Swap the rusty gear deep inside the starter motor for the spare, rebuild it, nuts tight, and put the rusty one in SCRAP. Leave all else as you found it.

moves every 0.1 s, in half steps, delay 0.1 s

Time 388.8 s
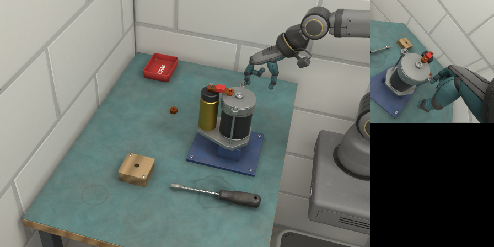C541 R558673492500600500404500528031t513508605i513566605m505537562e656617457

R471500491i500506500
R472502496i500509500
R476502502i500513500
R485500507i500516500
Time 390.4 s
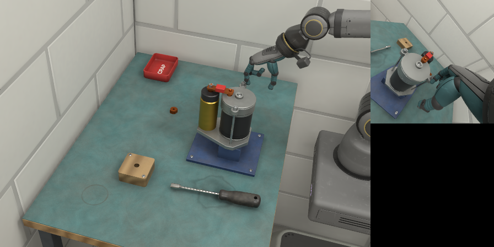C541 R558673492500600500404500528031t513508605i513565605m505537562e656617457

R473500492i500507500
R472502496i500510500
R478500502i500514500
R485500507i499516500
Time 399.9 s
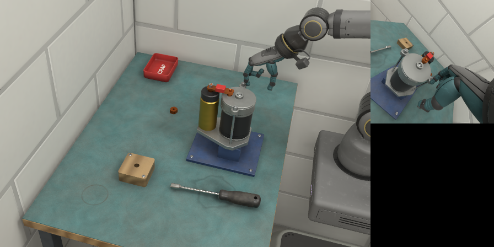C541 R558673492500600500404500528030t513508605i513564605m505537562e655616457

R472500496i500509501
R477500500i500513501
R485500507i500517500
R499500515i499516499
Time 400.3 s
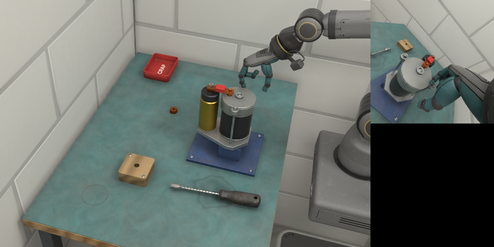C541 R554673490500600500404500528032t513508605i514568606m505537562e652615458

R510500514i499502500
Ri500496500
hold
Ri500496500
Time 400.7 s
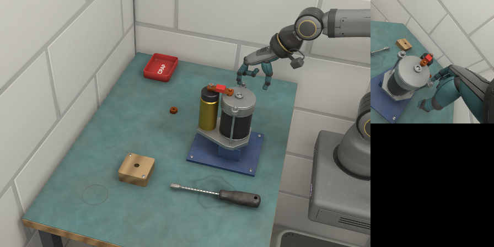C541 R555673492500600500404500528035t513507605i513574605m505537562e652615458

R501500503i500496500
Ri500495500
hold
Ri500494500
R511500504
R519500507i500493500
R524500509i499492500
R525500507
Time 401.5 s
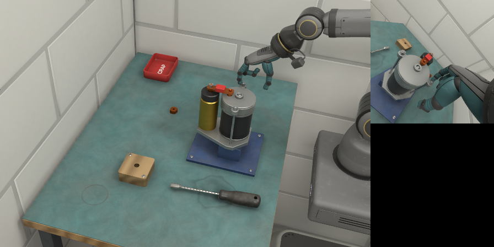C541 R556673492500600500404500528036t513507605i513576605m505537562e653616458

R521500501i499486501
R510500495i502488501
R497498492i501499500
R486500491i501504500
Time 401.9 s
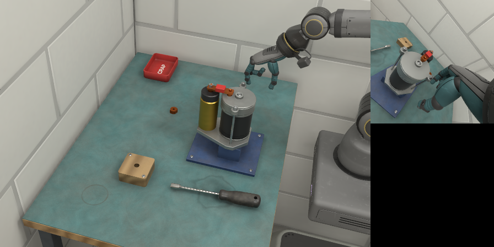C541 R559673493500600500404500528031t513507605i512565606m505537562e656617457

R478500490i500506500
R474500490
R471500491i500506500
R472500496i500510500
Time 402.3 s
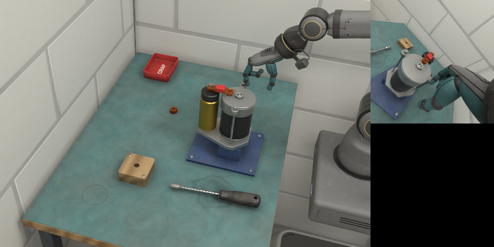C541 R557673491500600500404500528030t513508605i513563605m505537562e655616458

R477500500i500514500
R485500507i499517500
R499500515i499515500
R510500512i500501500
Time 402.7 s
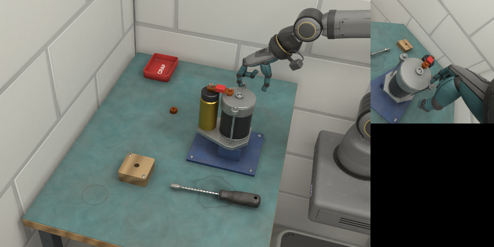C541 R554673491500600500404500528034t513508605i513572605m505537562e652615458

Ri500496500
R506500507i500494500
hold
Ri500496500
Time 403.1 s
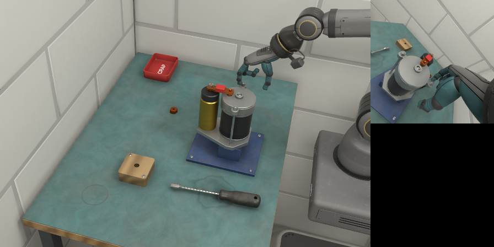C541 R555673492500600500404500528035t513507605i513574605m505537562e653615458

Ri500495500
hold
Ri499494501
R497498503
R492494505i499493500
R490478503
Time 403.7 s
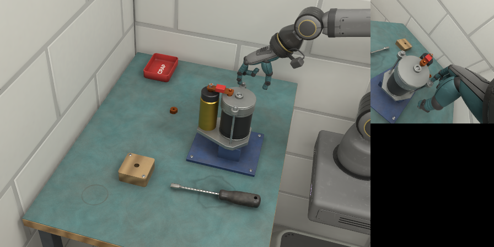C541 R555673492500600500404500528035t513507605i513573606m505537562e653615459

R491458496i500493500
R489450479i500495500e499502487
R483454455i501501500
R474470426i501504500
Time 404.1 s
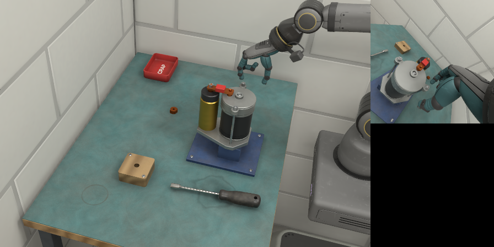C541 R553667491500600500404500528031t513508605i512566606m505537562e652615458

R468486404i500505500
R466504393
R465516395
R473528419
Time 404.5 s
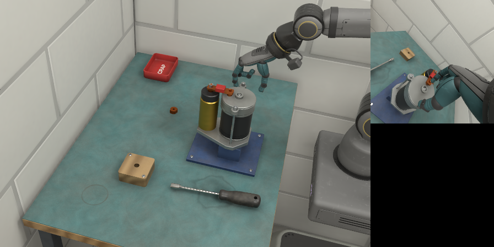C541 R549665477500600500404500528033t513508605i513570606m505537562e651615456

R482534446
R491528473
hold
hold
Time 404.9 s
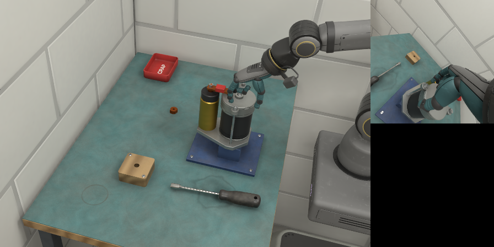C541 R546670468500600500404500528033t513508605i513571606m505537562e649615455

R497502501
hold
hold
R499508502
R501516503
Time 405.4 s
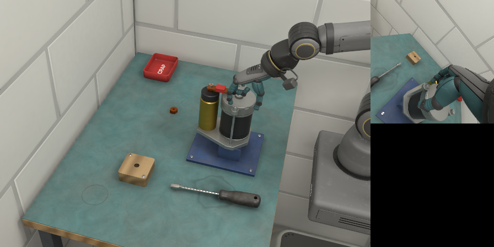C541 R546670467500600500404500528033t513508605i513571606m505537562e649615455

R506518500
R511514500
R519508501
R526504505
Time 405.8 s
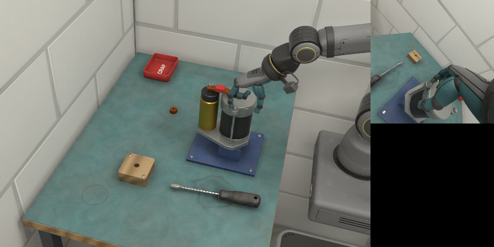C541 R547673467500600500404500528034t513508605i512572605m505537562e649615455

R528502506
R526500505i501495500
R519500501i501492500
R510500495i502490500
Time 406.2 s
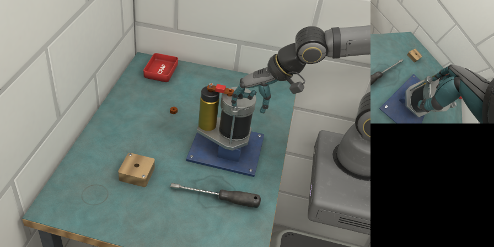C541 R550673468500600500404500528036t513508605i512576605m505537562e653616454

R497500490i502493500
R487500489i500498500
R478500490i500501501
R474500490i499504501
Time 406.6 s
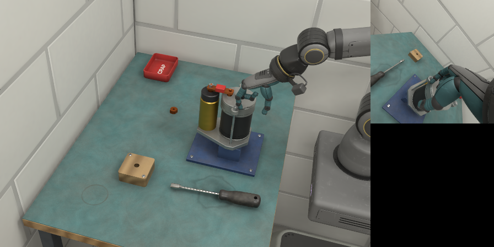C541 R551673466500600500404500528031t513508605i513566605m505537562e654617454

R471500493
R472500496i500510500
R478500502i500514500
R485498507i499517500
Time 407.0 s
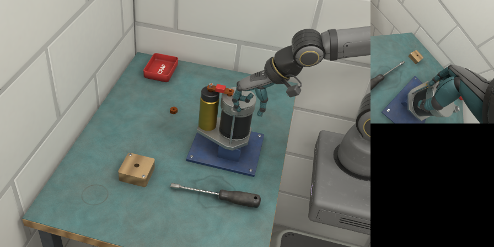C541 R547673465500600500404500528028t513508605i514560605m505537562e651615454

R499500515i499515499
R510500514i500502500
R511500511i500496500
hold
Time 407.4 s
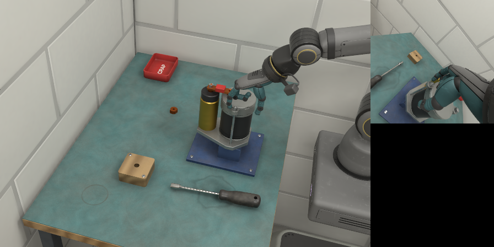C541 R547673466500600500404500528036t513508605i513576605m505537562e650615454

Ri500496500
Ri500496500
Ri500495500
hold
Ri500494500
R511500506
R518500509i499493500
R524500509i499492500
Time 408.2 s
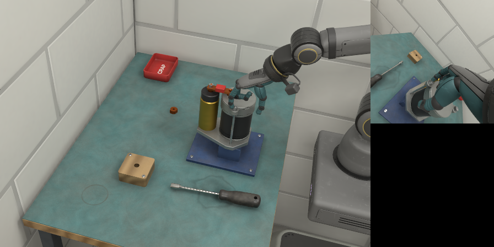C541 R547673467500600500404500528035t513507605i513574605m505537562e651615454

R525500507i499490500
R519500501i501488501
R508500495i502491500
R497500492i501500500
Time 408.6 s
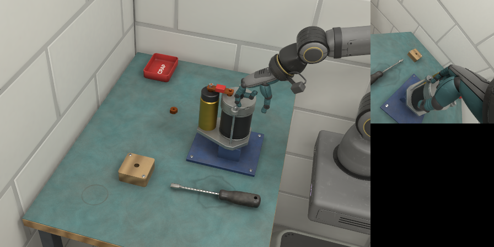C541 R551673468500600500404500528032t513507605i512567605m505537562e654617454

R486500491i500505500
R480500490
R474500490i500504500
R471500491i501507500
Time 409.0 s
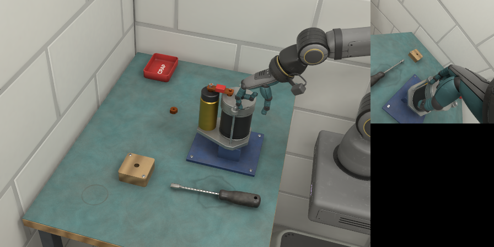C541 R550673466500600500404500528031t513508605i512565605m505537562e653617454

R472500496i501510500
R476500502i500514501
R483498506i500518501
R493498512i499521501
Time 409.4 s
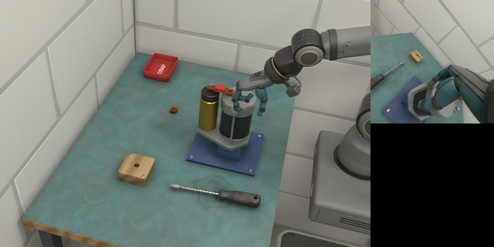C541 R547673465500600500404500528027t513508605i514558604m505537562e650615454

R508500514i499510499
R512500509i500498500
Ri500493500
R502500505
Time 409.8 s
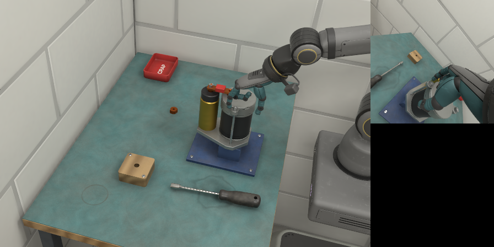C541 R547673466500600500404500528037t513508605i513578605m505537562e650615454

Ri500495500
Ri500495500
Ri500494500
hold
R511500504i500493500
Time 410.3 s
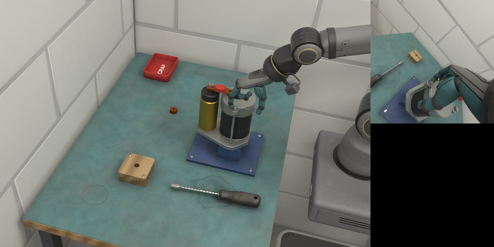C541 R547673467500600500404500528035t513507605i513574605m505537562e650615454

R519500507i499493500
R524500509i499492500
R525502507i500490500
R519502501i501488500
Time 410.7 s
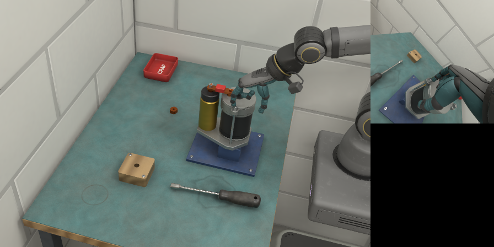C541 R549673468500600500404500528035t513508605i511575605m505537562e652616454

R508502495
R497500492i501501501
R486500491i500505501
R478498490
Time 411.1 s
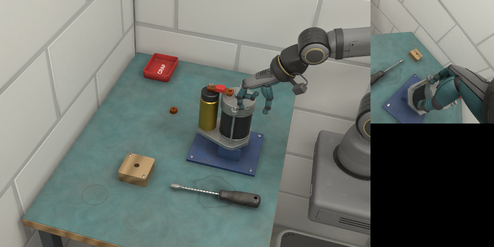C541 R551673467500600500404500528031t513508605i513566605m505537562e654617454

R474500490i500504500
R469500491i501507500
R472500496i501510500
R478500502i500514500
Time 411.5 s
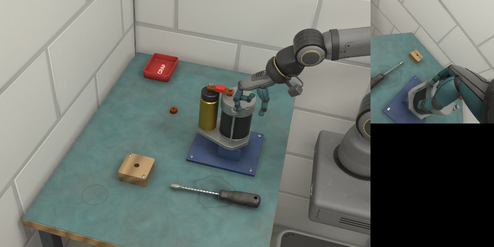C541 R548673465500600500404500528028t513508605i513560605m505537562e651616454

R486498508i500517500
R500500513i499511499
R510498512i500501500
Ri500496500
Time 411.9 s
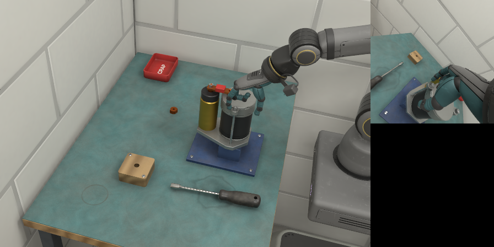C541 R546673466500600500404500528036t513508605i513577605m505537562e649615454

R506500507i500494501
Ri500496500
Ri499495500
hold
Ri499494500
hold
R496500505i500493500
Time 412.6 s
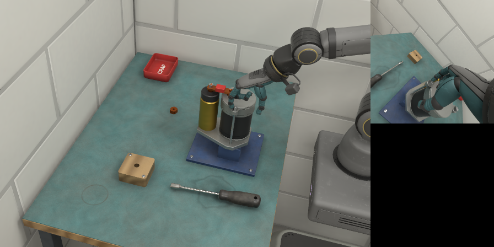C541 R547673467500600500404500528035t513507605i513574605m505537562e651615454

R492498505i500492500
R492490505i500492500
R494484504i500493500
R497484503
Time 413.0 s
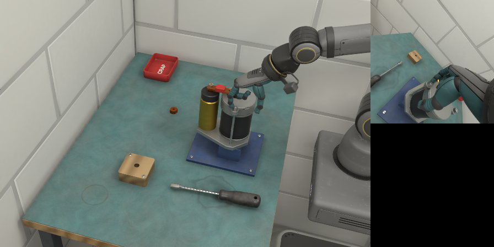C541 R546672467500600500404500528033t513507605i513569605m505537562e650615455

hold
Ri500503500
Ri500505500
hold
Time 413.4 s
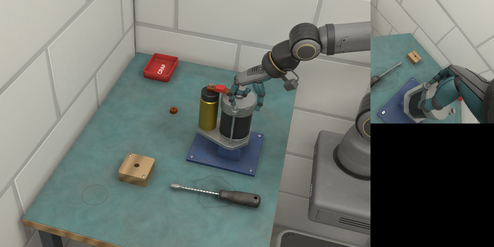C541 R546671467500600500404500528032t513508605i513567605m505537562e649615455

hold
hold
Rt500498500i500503500m500500503
Rt500493500i502509501m499503518
Rt500486500i504515500m498521536
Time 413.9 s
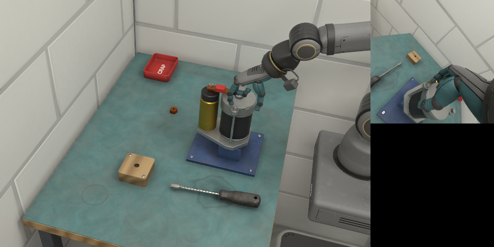C541 R546671467500600500404500528035t513507605i513572605m505537564e649615455

Rt500484499i505515499m498541538
Rt500488498i504510498m499549525
Rm500536509
Rm500519501
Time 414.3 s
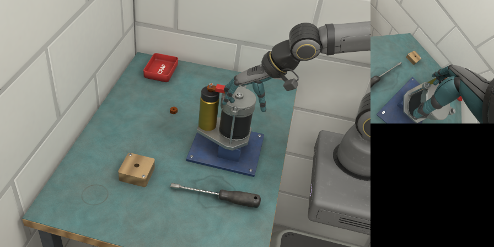C541 R546671467500600500404500528079t513491604i518588605m503578606e649615455

hold
hold
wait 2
R499496504t500502501i500501500
R491482512500496500500t500511501i500495500m500494499
